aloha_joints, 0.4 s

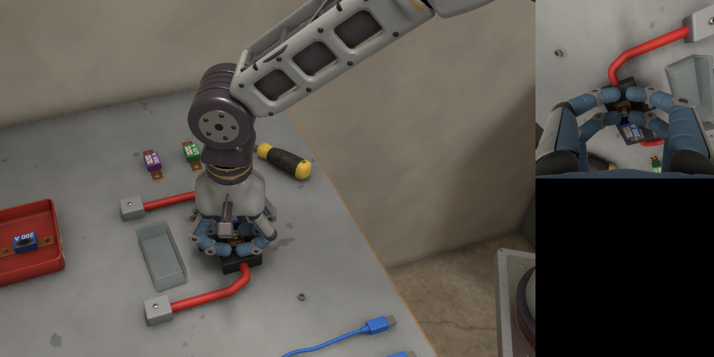R joints -5 23 110 0 47 -8, 814 45 37, 0 0 -100, 98 22 0, 6, tips 18 -12 130, 18 9 130, -18 11 129, -18 -13 130. Torso joints 307. Base. Camera 643 572 715, 16 -69 -70, -97 -23 0
[-0.088, 0.395, 1.918, 0.002, 0.827, -0.136, 0.05, 0.018, -0.012, 0.130, 0.018, 0.009, 0.130, -0.018, 0.011, 0.129, -0.018, -0.013, 0.130, 0.307, 0.000, 0.000, 0.000]

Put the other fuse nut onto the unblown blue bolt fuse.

[-0.088, 0.397, 1.917, 0.005, 0.826, -0.139, 0.16, 0.018, -0.018, 0.131, 0.018, 0.018, 0.130, -0.018, 0.018, 0.131, -0.018, -0.018, 0.131, 0.307, 0.000, 0.000, 0.000]
